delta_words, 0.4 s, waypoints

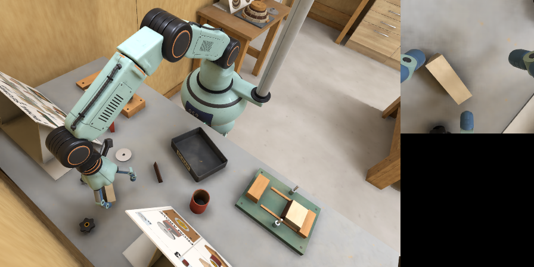R -163 703 321, 23 97 10, 78 -13 -61, 101, tips 0 -59 147, 50 29 147, -51 29 147. Base. Camera 1609, 12 77 62, 99 -16 0

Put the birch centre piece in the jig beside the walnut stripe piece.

R right 6 down 22 away 2 tipaway 0 open 1t500500500i500500500m500500500 B500500500
